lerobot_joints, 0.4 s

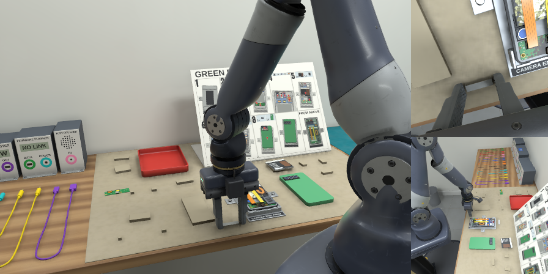R joints -9 31 121 -3 29 39, 347 41 14, -2 -3 -100, -46 -89 3, 40. Torso joints 469. Base. Camera -87 488 427, 71 -62 -34, -67 -74 -3
{"j1.pos": -9.3, "j2.pos": 31.3, "j3.pos": 120.8, "j4.pos": -3.2, "j5.pos": 29.1, "j6.pos": 39.2, "grip.pos": 36, "t1.pos": 468.9, "forward.pos": 0.0, "left.pos": 0.0, "turn_left.pos": 0.0}

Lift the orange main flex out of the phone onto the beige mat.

{"j1.pos": -8.3, "j2.pos": 28.3, "j3.pos": 120.7, "j4.pos": -2.7, "j5.pos": 31.9, "j6.pos": 37.8, "grip.pos": 36, "t1.pos": 469.0, "forward.pos": 0.0, "left.pos": 0.0, "turn_left.pos": 0.0}
